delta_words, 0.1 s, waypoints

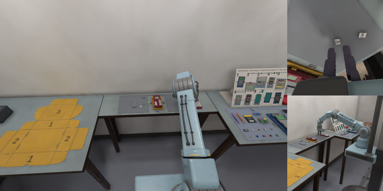R 294 691 710, 0 100 0, 81 0 -58, 15. Camera 1536, 0 68 73, 100 0 0

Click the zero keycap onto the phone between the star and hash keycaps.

R down 18 away 2 ccw 1
